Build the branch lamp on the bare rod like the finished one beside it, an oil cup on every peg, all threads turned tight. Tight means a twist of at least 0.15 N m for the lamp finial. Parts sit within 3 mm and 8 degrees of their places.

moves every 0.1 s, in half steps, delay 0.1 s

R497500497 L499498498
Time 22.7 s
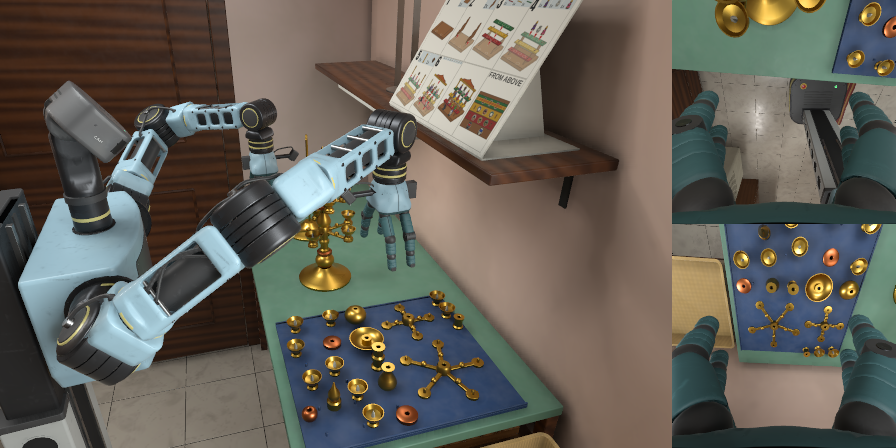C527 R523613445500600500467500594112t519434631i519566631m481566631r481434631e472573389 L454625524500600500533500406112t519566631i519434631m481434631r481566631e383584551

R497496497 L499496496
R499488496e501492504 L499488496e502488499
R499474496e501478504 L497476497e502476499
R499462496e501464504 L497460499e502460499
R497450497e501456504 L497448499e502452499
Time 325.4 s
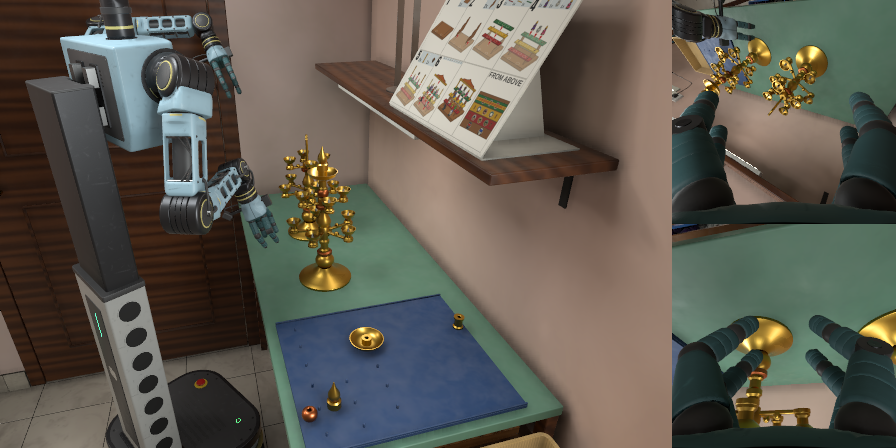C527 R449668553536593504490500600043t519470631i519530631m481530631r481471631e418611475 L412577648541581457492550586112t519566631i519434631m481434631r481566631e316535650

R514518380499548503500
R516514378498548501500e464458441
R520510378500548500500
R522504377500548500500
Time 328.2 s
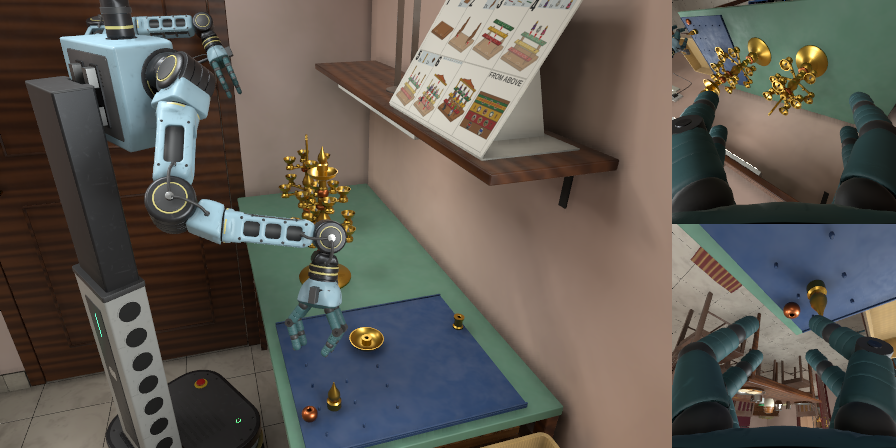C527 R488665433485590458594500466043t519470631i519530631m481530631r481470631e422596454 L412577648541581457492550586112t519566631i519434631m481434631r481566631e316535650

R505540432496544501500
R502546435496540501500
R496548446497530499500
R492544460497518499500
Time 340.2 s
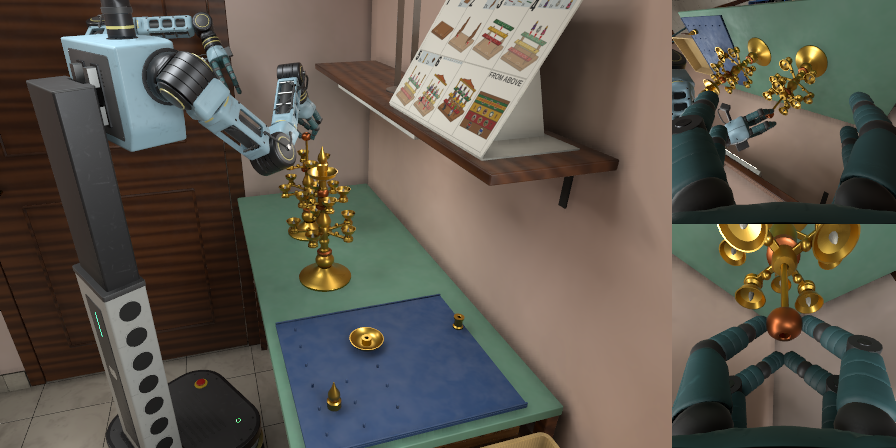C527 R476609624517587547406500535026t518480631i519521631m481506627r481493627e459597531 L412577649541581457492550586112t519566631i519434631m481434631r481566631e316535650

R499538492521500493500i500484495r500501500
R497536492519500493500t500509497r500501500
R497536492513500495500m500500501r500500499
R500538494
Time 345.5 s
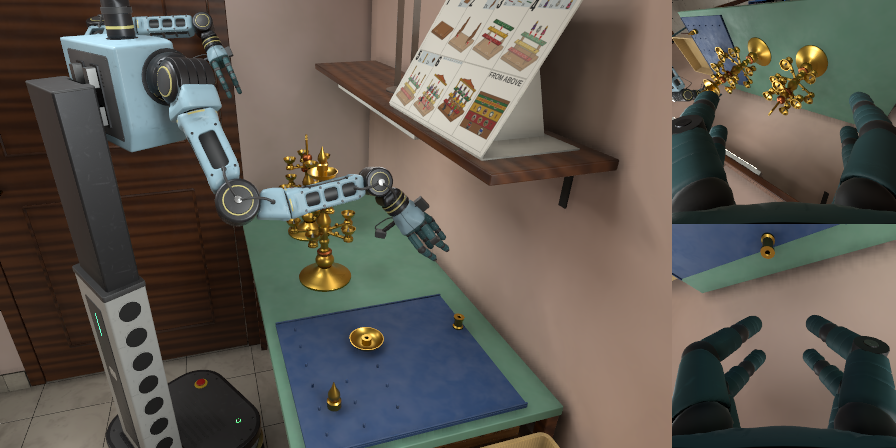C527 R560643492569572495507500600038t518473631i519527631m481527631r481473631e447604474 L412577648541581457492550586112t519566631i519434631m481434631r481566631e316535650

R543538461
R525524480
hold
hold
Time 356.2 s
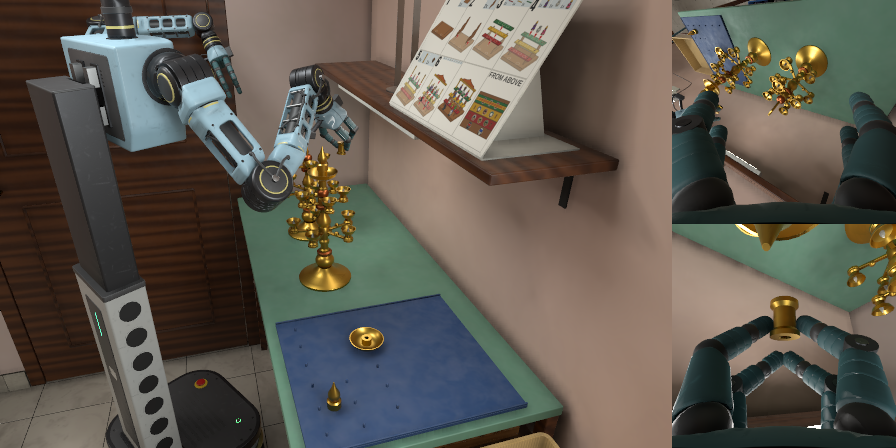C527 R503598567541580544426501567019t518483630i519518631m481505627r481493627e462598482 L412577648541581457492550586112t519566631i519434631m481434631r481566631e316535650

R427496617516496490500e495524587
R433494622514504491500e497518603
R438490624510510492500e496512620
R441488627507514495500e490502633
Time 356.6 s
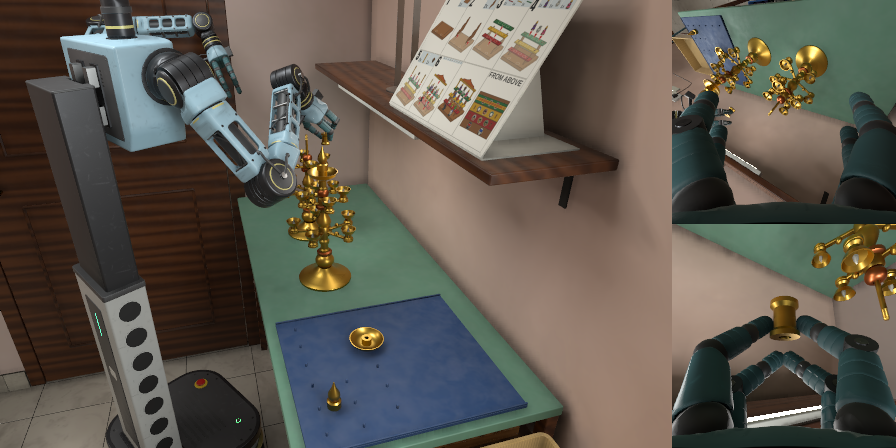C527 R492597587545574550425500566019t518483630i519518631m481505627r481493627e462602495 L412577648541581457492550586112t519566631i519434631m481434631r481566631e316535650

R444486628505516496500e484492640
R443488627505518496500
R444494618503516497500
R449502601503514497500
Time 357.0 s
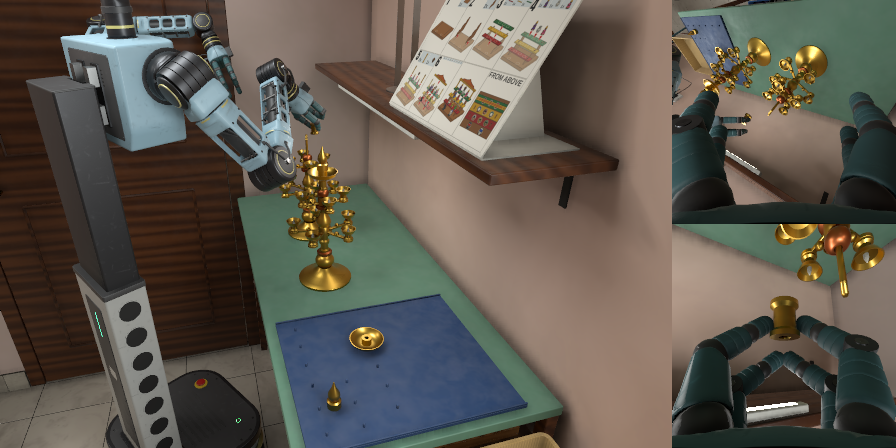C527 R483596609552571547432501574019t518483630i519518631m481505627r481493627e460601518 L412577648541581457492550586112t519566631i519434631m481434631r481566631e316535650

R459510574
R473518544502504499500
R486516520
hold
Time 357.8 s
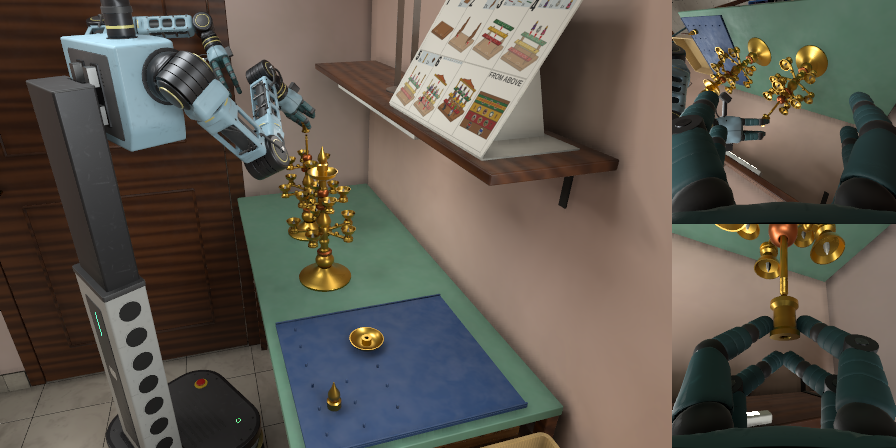C527 R476599622555570545436500577019t518483630i519518631m481505627r481493627e454599532 L412577648541581457492550586112t519566631i519434631m481434631r481566631e316535650

hold
hold
R504500492t500511496i500479491r500507496
hold
hold
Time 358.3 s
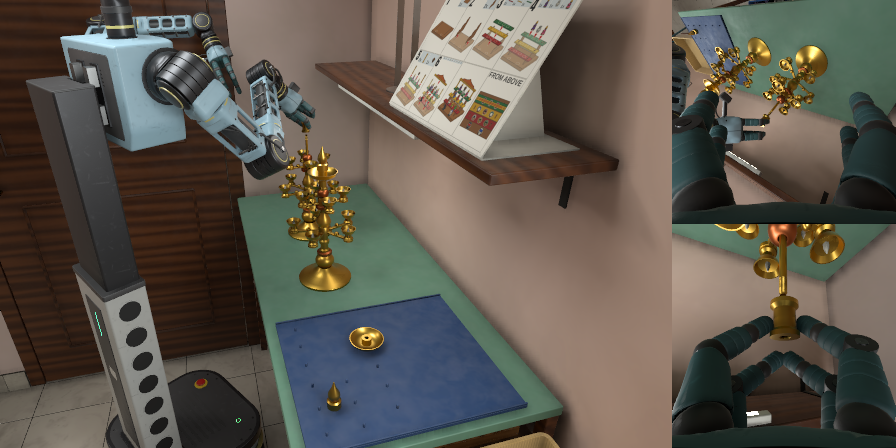C527 R476599622555570545436500577019t518483630i519518631m481505627r481493627e454599532 L412577648541581457492550586112t519566631i519434631m481434631r481566631e316535650

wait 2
R499500498
R501504497
R501508497
R501510497
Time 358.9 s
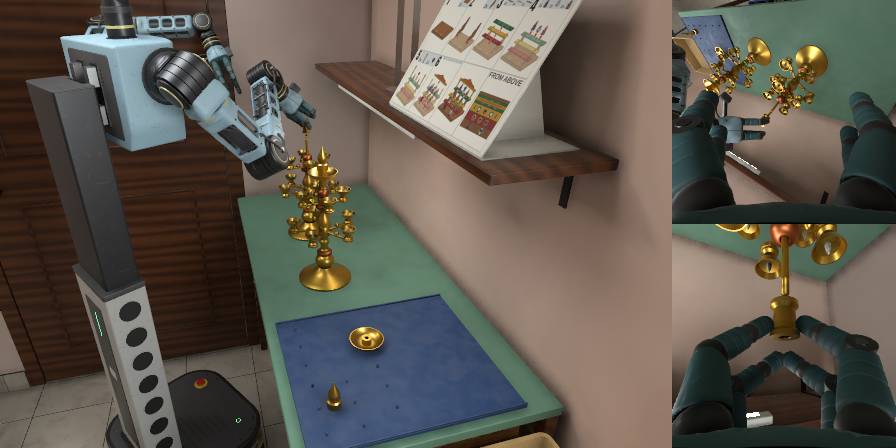C527 R476599622555570545436500577019t518483630i519518631m481505627r481493627e455599531 L412577648541581457492550586112t519566631i519434631m481434631r481566631e316535650

R501512497
R501512497
R501514496
R499514496
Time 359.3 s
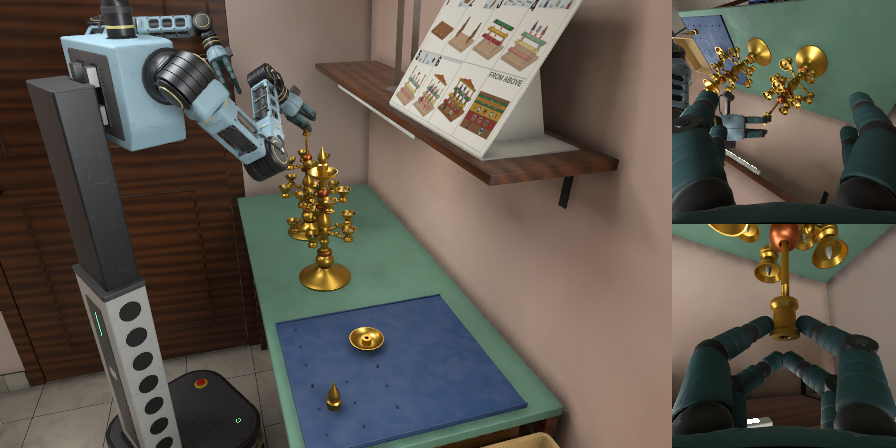C527 R477601622555570545436500577019t518483630i519518631m481505627r481493627e454600531 L412577648541581457492550586112t519566631i519434631m481434631r481566631e316535650

R499512496
R501508496
R501504496
hold
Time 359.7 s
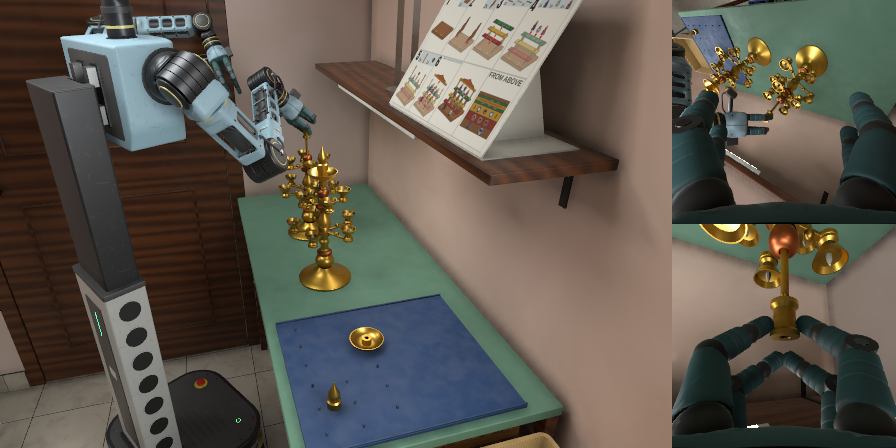C527 R477604622555570545436500577019t518483630i519518631m481505627r481493627e454601530 L412577648541581457492550586112t519566631i519434631m481434631r481566631e316535650

hold
hold
R501510496
R501524496
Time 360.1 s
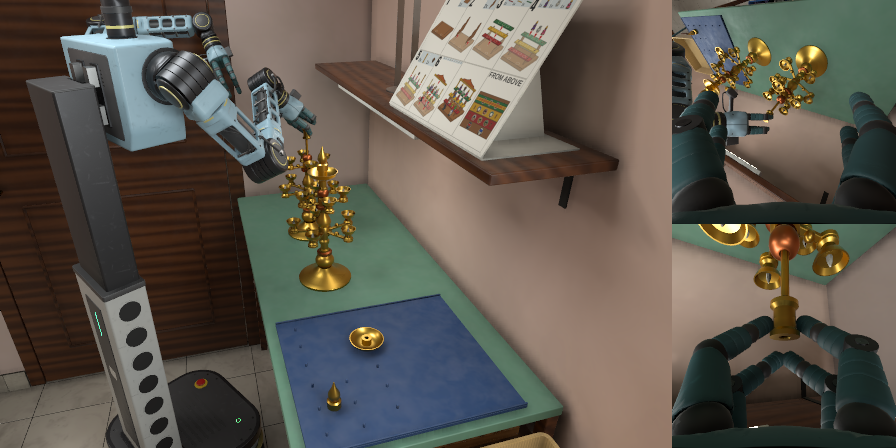C527 R477604622555570545436500577019t518483630i519518631m481505627r481493627e454601530 L412577648541581457492550586112t519566631i519434631m481434631r481566631e316535650

R501540496
R501548496
R501552496
R501548496
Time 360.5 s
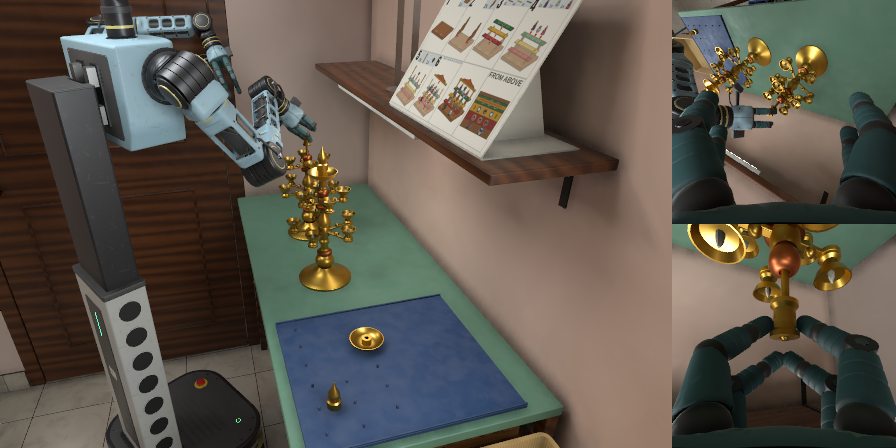C527 R477611622555570545436500577019t518483630i519518631m481505627r481493627e453602527 L412577648541581457492550586112t519566631i519434631m481434631r481566631e316535650

R501538496
R501526496
R501514496
hold
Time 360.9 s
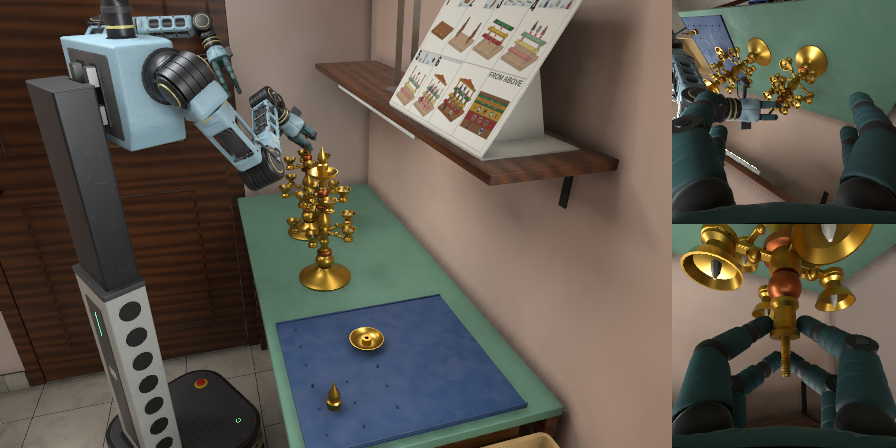C527 R477617622555570545436500577019t519483630i519518631m481505627r481493627e452604525 L412577648541581457492550586112t519566631i519434631m481434631r481566631e316535650

hold
hold
R501498496501502502500t500508498i500484494m500495498r500505498
R501498496500504500500t500503499i500494498m500498499r500502499
R501498496500506500500t500499500i500501500m500501500r500499500
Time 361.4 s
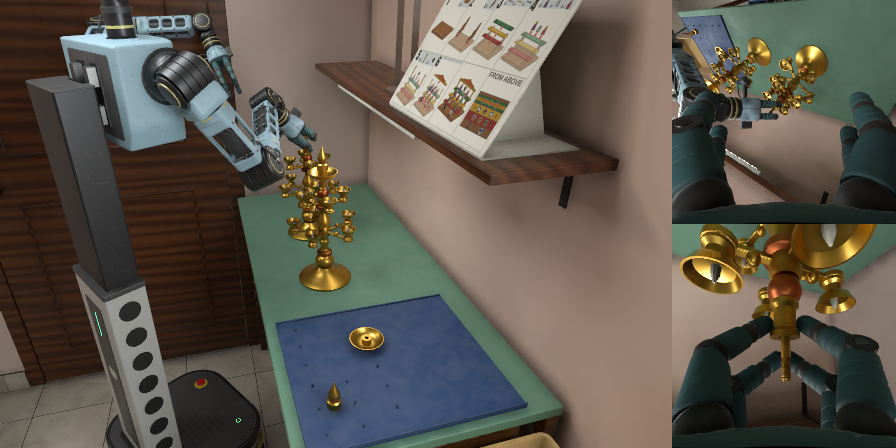C527 R477618622555571545437500577019t519483631i519519631m481505627r481493627e452604525 L412577648541581457492550586112t519566631i519434631m481434631r481566631e316535650

R501498496500506500500t500497500i500503500m500503500r500497500
R501498497500506500500t500495500i500505500m500505500r500495500
R498496494500506500500t500482500i500517500m500522503r500479503
R482490485t500472500i500529499m500535503r500466503
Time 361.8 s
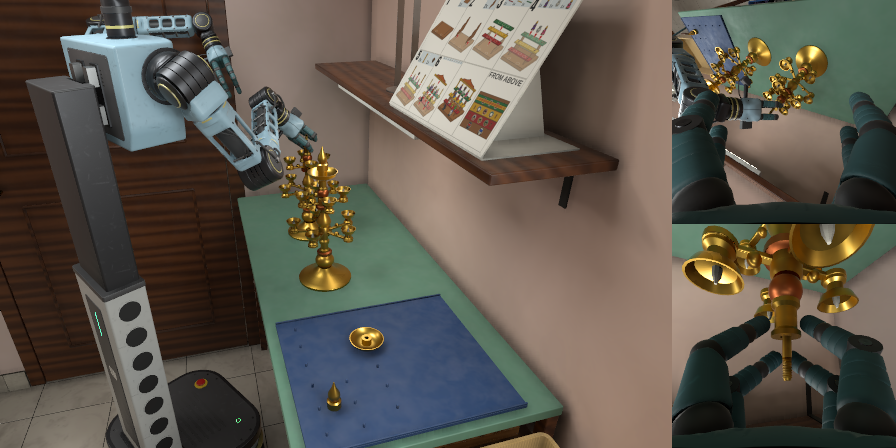C527 R477618622556571543440500580027t519479631i519523631m481509627r481489628e451604526 L412577648541581457492550586112t519566631i519434631m481434631r481566631e316535650

R465482472t500467500i500533499m500543503r500459503
R449472459t500477500i500523499r500468501
R446466449i500512500m500520500
R458464443
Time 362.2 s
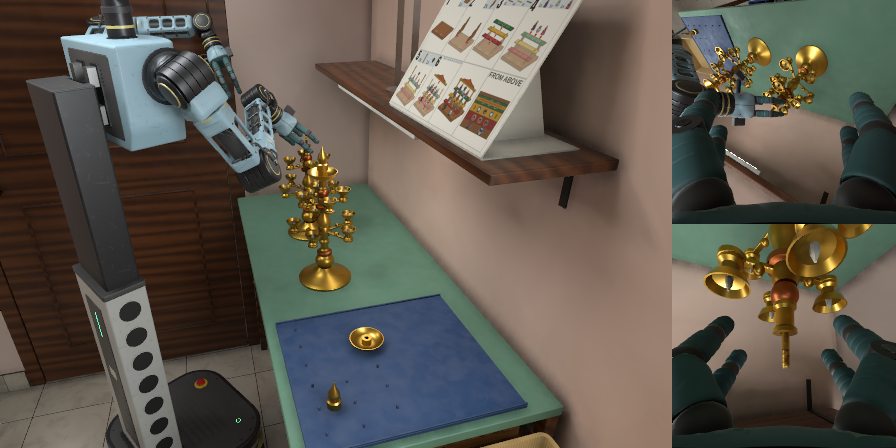C527 R471615618557570542440500580091t518446631i519554631m481549631r481450632e450605525 L412577648541581457492550586112t519566631i519434631m481434631r481566631e316535650

R479466435500498500500m500504500
R516468420
R547472407500496500500r500499500
R574478399498496501500
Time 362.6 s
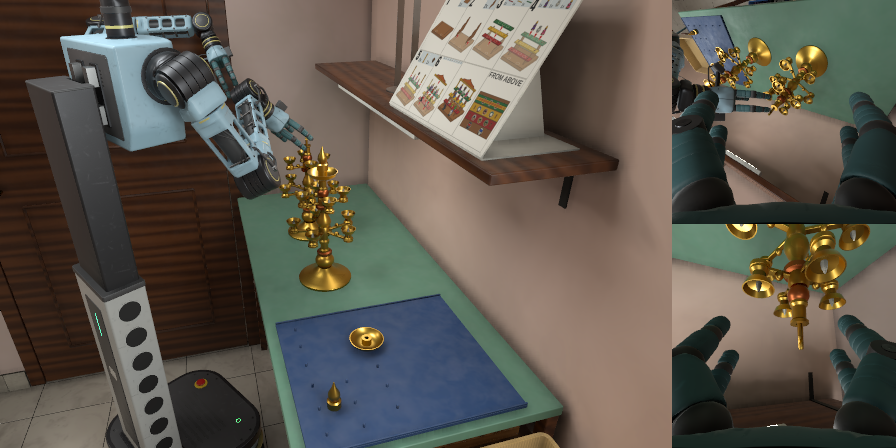C527 R468609607556570543439500580096t518444631i519556631m481555631r481445631e450607518 L412577649541581457492550586112t519566631i519434631m481434631r481566631e316535650

R588480396499496503500
R597482397497496503500
R597480397495498504500
R597478397492498507500e528472413
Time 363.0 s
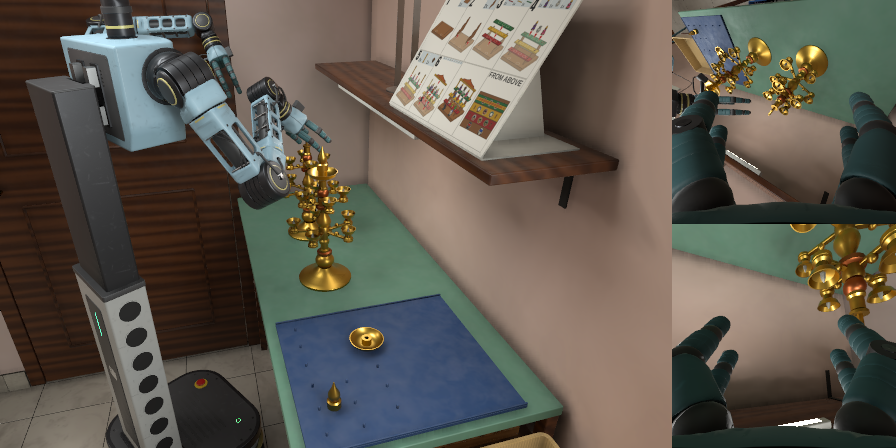C527 R483606589554572544437499578096t518444631i519556631m481555631r481445631e457605501 L412577648541581457492550586112t519566631i519434631m481434631r481566631e316535650

R593476397491500510500e523470422
R589476394490504512500e518470432
R584476389488508513500e514470438
R578480385488514513500
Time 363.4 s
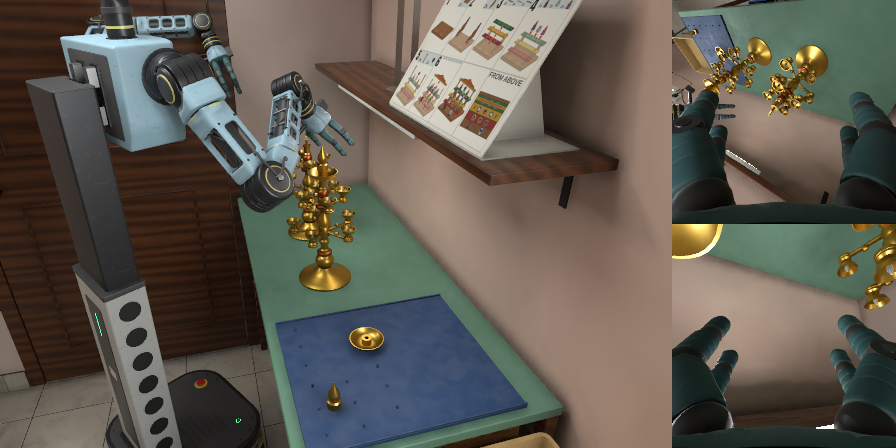C527 R498602572549577540437499578096t518444631i519556631m481555631r481445631e461600486 L412577648541581457492550586112t519566631i519434631m481434631r481566631e316535650

R572484381490518512500
R566492376490522512500
R559500375491524510500e479490448
R552516373493528509500e464502451
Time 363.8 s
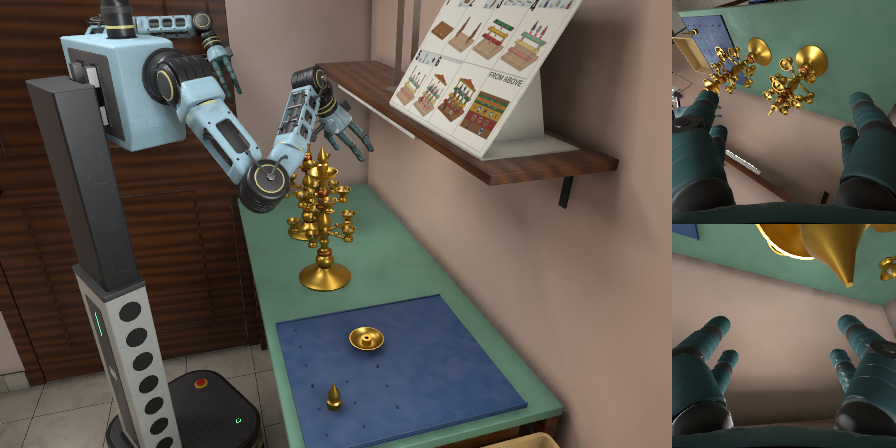C527 R511600551546583531445499583096t518444631i519556631m481555631r481445631e461596476 L412577648541581457492550586112t519566631i519434631m481434631r481566631e316535650

R544532374496532506500e445512454
R531554378497534503500e427518456
R520572383497534499500
R507588389499536496500
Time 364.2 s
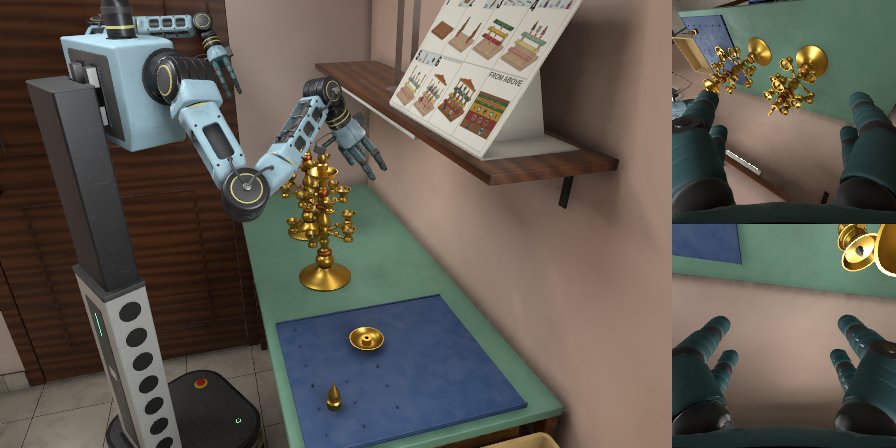C527 R518605531548585522460499591096t518444631i519556631m481555631r481445631e453597468 L412577648541581457492550586112t519566631i519434631m481434631r481566631e316535650

R499598396499536496500
R489604404500534494500
R482608409500534494500
R477610411500534494500
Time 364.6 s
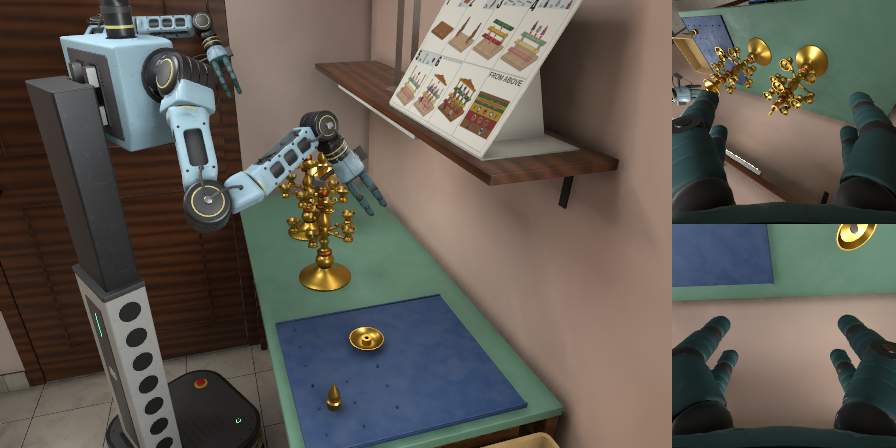C527 R519619515553584514476499597096t518444631i519556631m481555631r481445631e435601462 L412577648541581457492550586112t519566631i519434631m481434631r481566631e316535650

R472610410500534494500
R468610411498534494500
R466610412498534494500
R465610415498534494500e420508526
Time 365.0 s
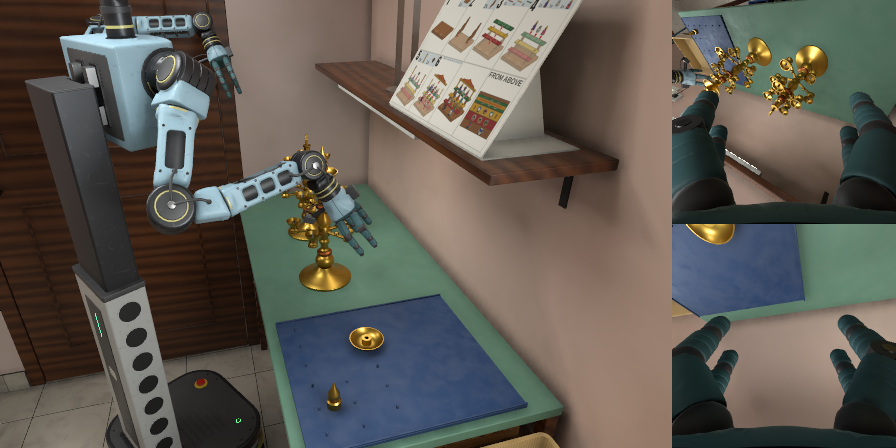C527 R514639498558582502497499600096t518444631i519556631m481555631r481445631e417602461 L412577648541581457492550586112t519566631i519434631m481434631r481566631e316535650

R465610415500532494500e431510533
R470610415499532496500
R475612418499530496500
R486610426499528496500
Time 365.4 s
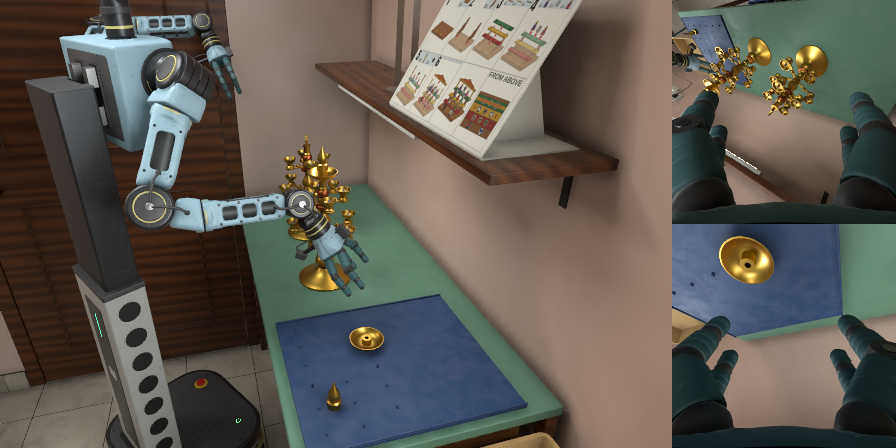C527 R509658483560580491516500599096t518444631i519556631m481555631r481445631e405603465 L412577648541581457492550586112t519566631i519434631m481434631r481566631e316535650

R497606437499522498500
R507586455499516498500
R513564472
R512538485
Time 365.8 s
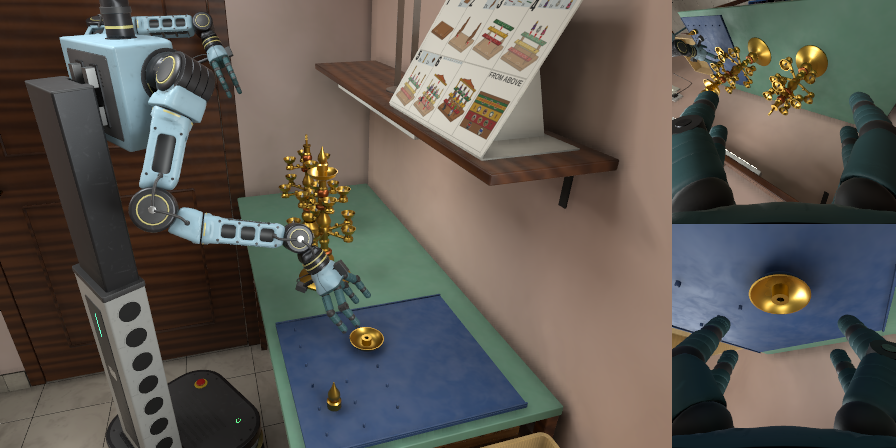C527 R509674473559579483528500596096t518444631i519556631m481555631r481445631e405606470 L412577648541581457492550586112t519566631i519434631m481434631r481566631e316535650

hold
hold
hold
hold
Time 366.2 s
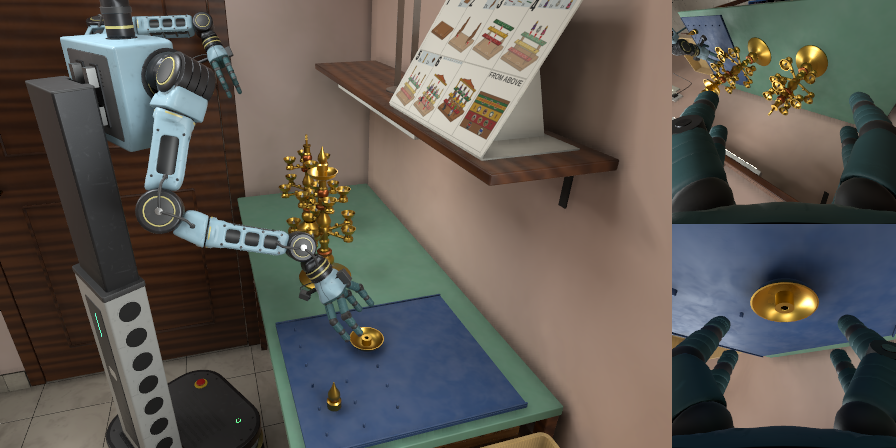C527 R511678472559578482529500596096t518444631i519556631m481555631r481445631e407607471 L412577648541581457492550586112t519566631i519434631m481434631r481566631e316535650

hold
R498502501
R497502503
hold
hold
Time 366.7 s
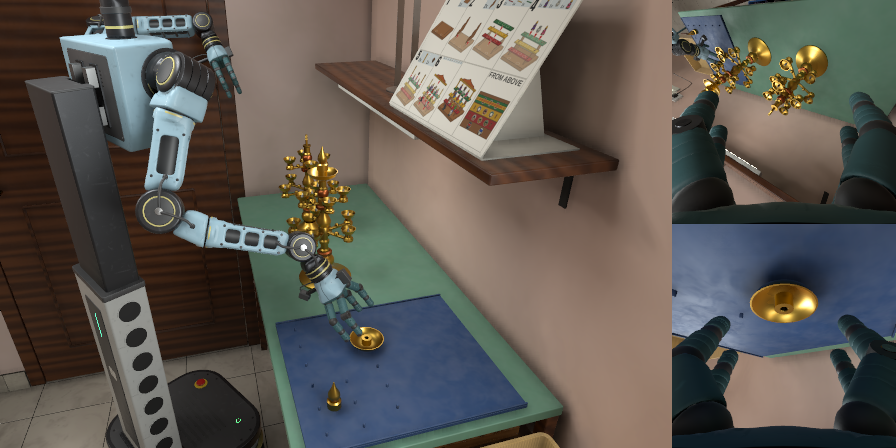C527 R511678472559579482529500596096t518444631i519556631m481555631r481445631e407607472 L412577648541581457492550586112t519566631i519434631m481434631r481566631e316535650

hold
hold
R507508495
R516520492
R526532489
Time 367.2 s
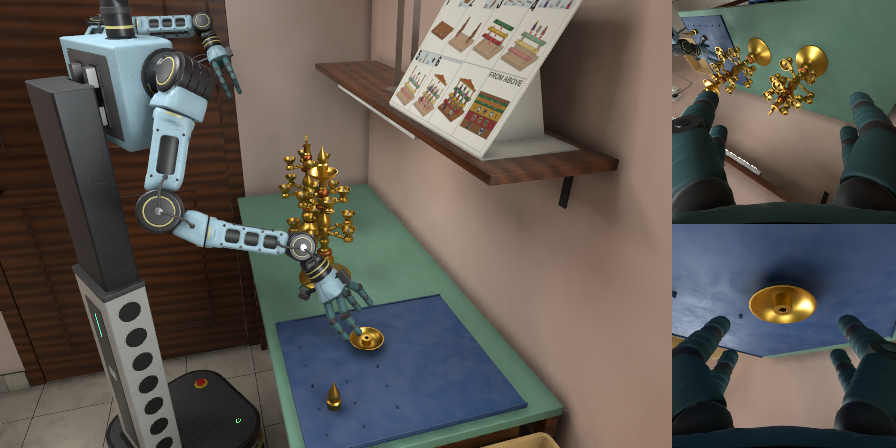C527 R511678472559579482529500596096t518444631i519556631m481555631r481445631e407607472 L412577648541581457492550586112t519566631i519434631m481434631r481566631e316535650

R530538489
R530538489
R526534491
R520528491
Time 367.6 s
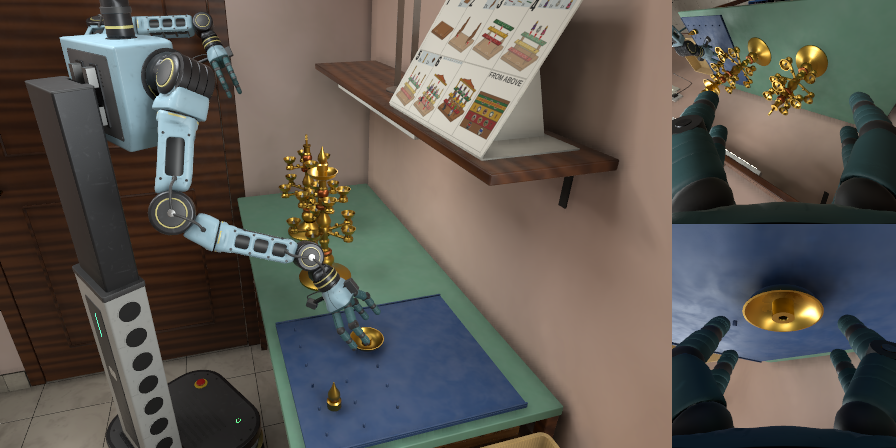C527 R516684471559578482529500596096t518444631i519556631m481555631r481445631e414609473 L412577648541581457492550586112t519566631i519434631m481434631r481566631e316535650

R514520493
R508512497
hold
hold
